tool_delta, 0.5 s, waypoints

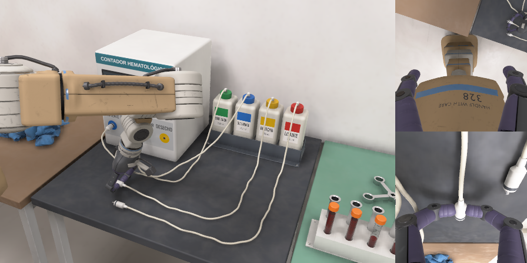R -214 683 844, -30 94 16, -46 0 -89, 10, tips 0 -14 129, 0 12 129. L -521 202 783, 0 100 0, 100 0 -6, 126, tips 0 75 146, 0 -74 147. Camera 695, 1 51 86, 100 -2 0

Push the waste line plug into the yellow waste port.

R502454448523500564490t500513492i500480487 L500500500
